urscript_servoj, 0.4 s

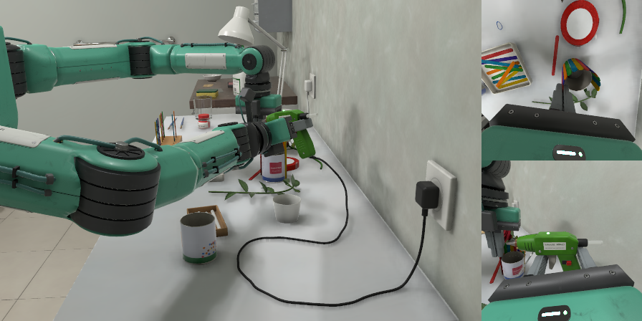R joints 76 4 -92 75 158 26 79, 735 241 182, 68 73 -3, 69 -63 37, 55. L joints 87 55 -86 85 88 -90 -84, 653 396 109, 0 -1 -100, 91 -41 0, 1. Torso joints 519. Base. Camera 636 -801 438, -3 95 -30, 100 2 -4
servoj([1.3331, 0.0673, -1.6035, 1.3155, 2.7583, 0.4489, 1.3834]) # right
rq_move(127) # right
servoj([1.5159, 0.9524, -1.5086, 1.4801, 1.5389, -1.5793, -1.4642]) # left
rq_move(253) # left
set_torso([0.519])
set_base([0.000, 0.000, 0.0000])

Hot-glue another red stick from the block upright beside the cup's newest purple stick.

servoj([1.5018, 0.9475, -1.5080, 1.4708, 1.5272, -1.5689, -1.3678]) # left
rq_move(255) # left
